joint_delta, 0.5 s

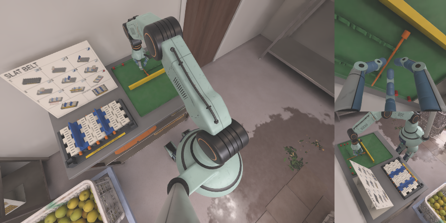R joints 1 55 55 0 61 -92, 642 -12 849, 0 0 -100, -1 100 0, 21, tips 0 -19 147, 16 10 146, -16 10 146. Torso joints 258. Base. Head -34 68. Camera 21 178 1481, 32 -21 -92, -55 -83 0

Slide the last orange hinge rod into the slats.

R500523495500482504501t500499500i500501500m500501500 B500500500 E501500
